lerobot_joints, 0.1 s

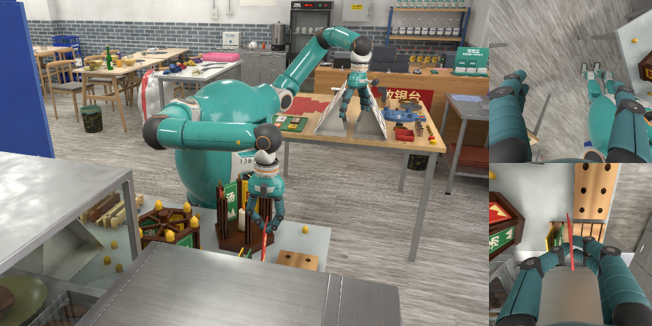R joints 94 68 -71 78 98 -94 -7, 547 -317 225, 1 0 -100, 79 62 1, 0, tips 0 -7 145, 12 8 146, -12 8 146. L joints 6 136 21 109 -43 86 -60, 340 328 370, 0 0 -100, 0 -100 0, 126, tips 0 75 145, 12 -74 147, -12 -74 147. Torso joints 473. Base. Camera 1156 -902 756, -70 59 -39, 64 76 0
{"right_j1.pos": 94.0, "right_j2.pos": 67.6, "right_j3.pos": -71.2, "right_j4.pos": 78.2, "right_j5.pos": 97.8, "right_j6.pos": -93.7, "right_j7.pos": -6.5, "right_grip.pos": 0, "right_thumb_x.pos": 0.0, "right_thumb_y.pos": -6.5, "right_thumb_z.pos": 144.5, "right_index_x.pos": 11.5, "right_index_y.pos": 7.7, "right_index_z.pos": 146.2, "right_middle_x.pos": -11.5, "right_middle_y.pos": 8.0, "right_middle_z.pos": 145.9, "left_j1.pos": 6.0, "left_j2.pos": 136.2, "left_j3.pos": 21.0, "left_j4.pos": 108.8, "left_j5.pos": -42.9, "left_j6.pos": 86.0, "left_j7.pos": -60.3, "left_grip.pos": 100, "left_thumb_x.pos": 0.0, "left_thumb_y.pos": 75.1, "left_thumb_z.pos": 145.4, "left_index_x.pos": 11.5, "left_index_y.pos": -74.1, "left_index_z.pos": 146.5, "left_middle_x.pos": -11.5, "left_middle_y.pos": -74.1, "left_middle_z.pos": 146.5, "t1.pos": 473.0, "forward.pos": 0.0, "left.pos": 0.0, "turn_left.pos": 0.0}

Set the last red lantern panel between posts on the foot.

{"right_j1.pos": 96.2, "right_j2.pos": 69.9, "right_j3.pos": -68.9, "right_j4.pos": 86.5, "right_j5.pos": 100.5, "right_j6.pos": -96.6, "right_j7.pos": -2.2, "right_grip.pos": 0, "right_thumb_x.pos": 0.0, "right_thumb_y.pos": 23.8, "right_thumb_z.pos": 123.4, "right_index_x.pos": 11.5, "right_index_y.pos": -18.1, "right_index_z.pos": 131.6, "right_middle_x.pos": -11.5, "right_middle_y.pos": -15.7, "right_middle_z.pos": 132.3, "left_j1.pos": 6.0, "left_j2.pos": 136.2, "left_j3.pos": 21.0, "left_j4.pos": 108.8, "left_j5.pos": -42.9, "left_j6.pos": 85.9, "left_j7.pos": -60.3, "left_grip.pos": 100, "left_thumb_x.pos": 0.0, "left_thumb_y.pos": 75.1, "left_thumb_z.pos": 145.4, "left_index_x.pos": 11.5, "left_index_y.pos": -74.1, "left_index_z.pos": 146.5, "left_middle_x.pos": -11.5, "left_middle_y.pos": -74.1, "left_middle_z.pos": 146.5, "t1.pos": 473.0, "forward.pos": 0.0, "left.pos": 0.0, "turn_left.pos": 0.0}
